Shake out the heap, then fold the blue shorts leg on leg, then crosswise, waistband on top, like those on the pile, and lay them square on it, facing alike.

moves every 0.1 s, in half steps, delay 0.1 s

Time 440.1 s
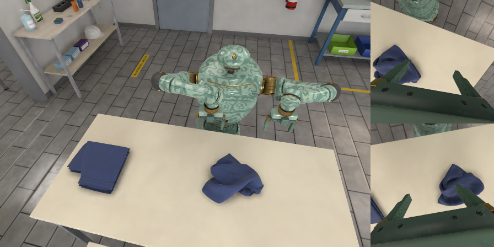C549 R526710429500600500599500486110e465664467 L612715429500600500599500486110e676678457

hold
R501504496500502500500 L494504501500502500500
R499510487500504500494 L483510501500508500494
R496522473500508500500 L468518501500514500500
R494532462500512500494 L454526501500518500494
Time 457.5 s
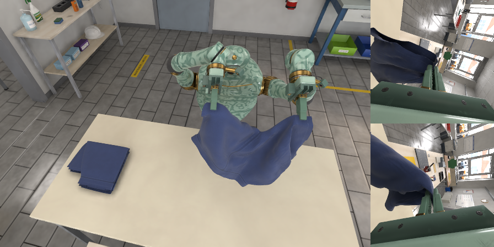C549 R520630381488542410494409458006e486646475 L592631369488543411494410457003e631668439

hold
hold
hold
hold
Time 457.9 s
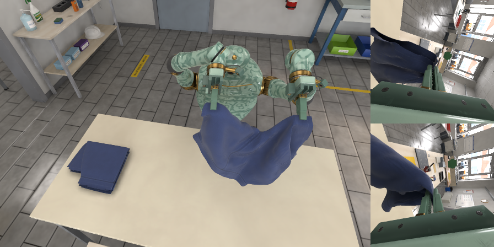C549 R520630381488542410494409458006e486646475 L592631369488543411494410457003e631668439

hold
hold
hold
hold
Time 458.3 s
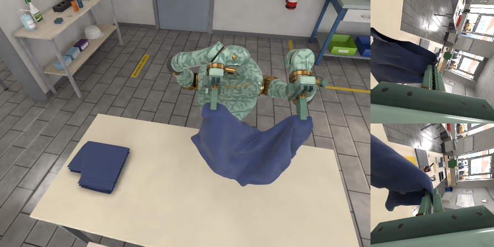C549 R520630381488542410494409458006e486646475 L592631369488543411494410457003e631668439

hold
hold
hold
hold
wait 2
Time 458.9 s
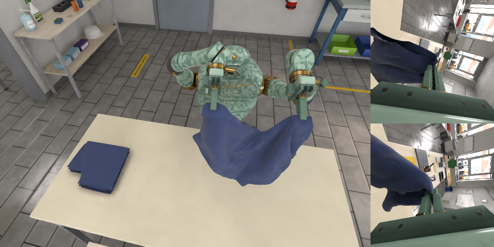C549 R520630381488542410494409458006e486646475 L592631369488543411494410457003e631668439

hold
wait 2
R492502509501500498500 L508500510503500499500
R483506518504500498500 L516504515506500499500
R470508531508500498500 L528508523508502498500
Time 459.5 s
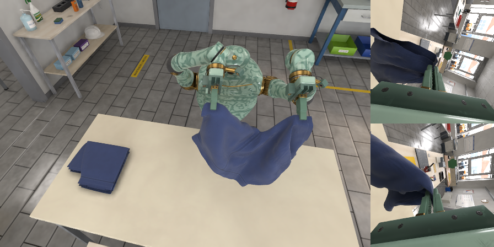C549 R519631381488543411494410457006e485646475 L592631370488544411494410457003e631668439

R463512538513500499500 L536514529513500499500
R460514543516500498500 L541516532516500498500
R459516544516500498500 L542514535516500498500
R457516543516500498500 L542514535516500498500
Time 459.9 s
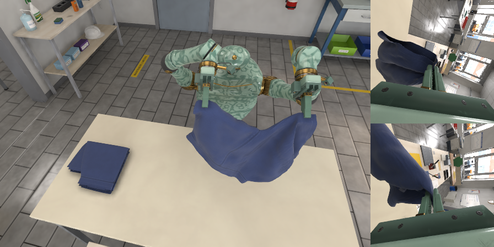C549 R512634388489551415493414450006e478646479 L599634375489551415493414449003e637668439

R458516542517500497500 L543514533516500498500
R458516542517500497500 L543514533517500499500
R458516542516500498500e468508512 L543514533517500499500e544482524
R457514543516500498500e465512510 L543514533516500498500e547480531
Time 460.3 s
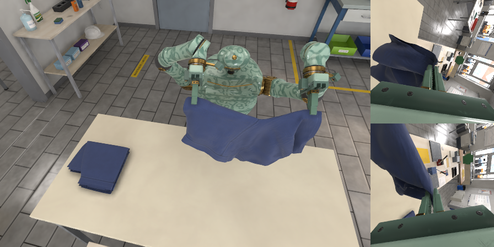C549 R503638396490560421492420440006e470646484 L608637382489561421492421440003e645667442

R458514542516502498500e472508513 L542512530516500498500e544480534
R463512533513502499500e480504513 L537510524513500499500e534484528
R470508523510502499500e486504507 L532508517509498497500e524488521
R476504511 L527504506
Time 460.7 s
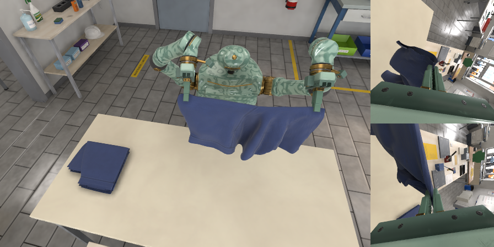C549 R496641405492569428491427432006e463648486 L614641388488569429490428432003e653663449

R481500504
hold
hold
hold
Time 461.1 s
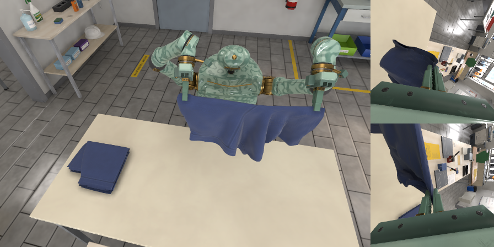C549 R496642406493570429492429430006e462649487 L615641389487571431489429430003e654663450

hold
L521498497
hold
hold
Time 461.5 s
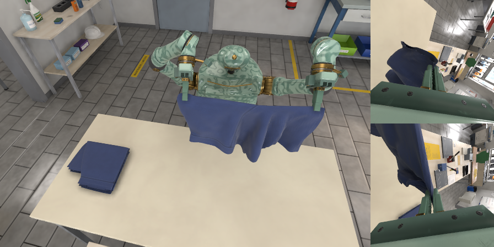C549 R496642406493570429492429430006e462649487 L615641390487571431489429430003e655663450

hold
hold
hold
hold
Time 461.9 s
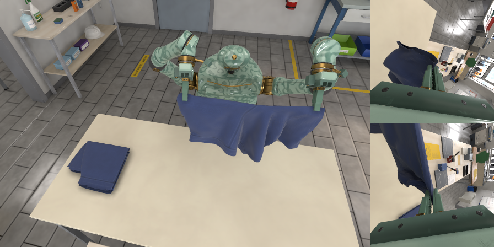C549 R496642406493570429492429430006e462649487 L615641390487571431489429430003e655663450

hold
hold
hold
hold
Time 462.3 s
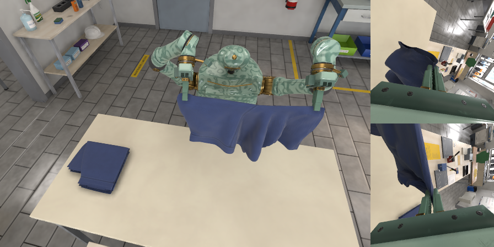C549 R496642406493570429492429430006e462649487 L615641390487571431489429430003e655663450

hold
hold
hold
hold
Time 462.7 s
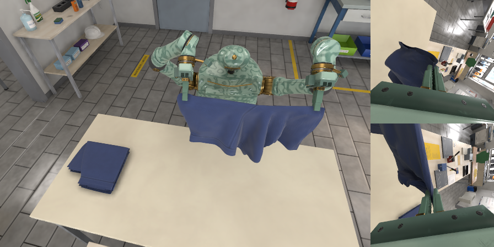C549 R496642406493570429492429430006e462649487 L615641390487571431489429430003e655663450

hold
hold
hold
hold
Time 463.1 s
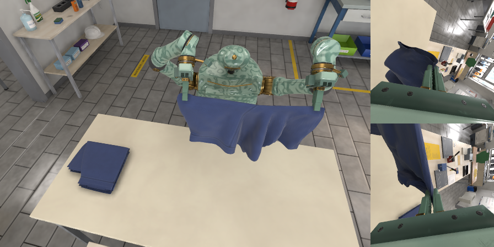C549 R496642406493570429492429430006e462649487 L615641390487571431489429430003e655663450

hold
hold
hold
hold
